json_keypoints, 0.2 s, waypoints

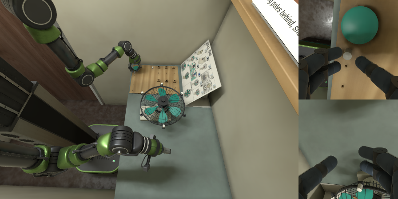R 544 -158 236, 34 6 -94, -93 18 -32, 30, tips 0 -24 146, 12 23 147, -12 23 147. L 358 506 46, -10 -2 -100, 99 5 -10, 19, tips 0 19 146, 12 -17 147, -12 -17 147. Base. Camera 498 -269 877, -1 51 -86, 100 3 0
{"right": {"points": [503.7, -165.9, 348.9, 567.3, -162.6, 244.2, 520.7, -153.6, 228.2], "thumb": [0.0, -24.2, 145.9], "index": [11.5, 22.6, 146.9], "middle": [-11.5, 23.3, 147.1]}, "left": {"points": [369.9, 507.4, 165.9, 377.3, 506.5, 44.6, 339.0, 504.6, 48.4], "thumb": [0.0, 18.7, 145.8], "index": [11.5, -16.8, 147.0], "middle": [-11.5, -17.1, 147.1]}, "base": [0.0, 0.0, 0.000]}

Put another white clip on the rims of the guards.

{"right": {"points": [503.7, -165.8, 348.9, 567.3, -162.4, 244.2, 520.7, -153.5, 228.1], "index": [11.5, 22.7, 146.8], "middle": [-11.5, 23.4, 147.1]}, "left": {"points": [369.8, 507.3, 146.0, 377.6, 506.5, 24.7, 338.7, 504.8, 28.5], "thumb": [0.0, 19.1, 145.8], "index": [11.5, -17.2, 147.0], "middle": [-11.5, -17.4, 147.1]}, "base": [0.0, -0.1, 0.000]}
